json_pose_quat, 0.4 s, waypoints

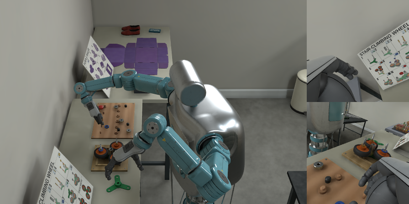R 418 -452 51, -43 3 -90, 6 100 0, 20, tips 16 22 107, 17 72 108, 7 43 74. L 464 327 422, 0 0 -100, -100 0 0, 96, tips 15 12 123, 21 -106 124, 4 -106 125. Base. Camera 668 1327 1437, -24 -78 -58, -96 29 0
{"right": {"position": [0.418, -0.452, 0.051], "rotation": [0.219, -0.027, -0.975, -0.009], "gripper": 0.020, "thumb": [0.016, 0.022, 0.107], "index": [0.017, 0.072, 0.108], "middle": [0.007, 0.043, 0.074]}, "left": {"position": [0.464, 0.327, 0.422], "rotation": [0.000, 0.707, -0.707, 0.000], "gripper": 0.096, "thumb": [0.015, 0.012, 0.123], "index": [0.021, -0.106, 0.124], "middle": [0.004, -0.106, 0.125]}, "base": [0.000, 0.000, 0.000]}

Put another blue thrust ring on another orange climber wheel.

{"right": {"position": [0.416, -0.460, 0.044], "rotation": [0.218, -0.024, -0.976, -0.004], "middle": [0.007, 0.044, 0.073]}, "left": {"position": [0.464, 0.328, 0.423]}, "base": [0.000, 0.000, 0.001]}
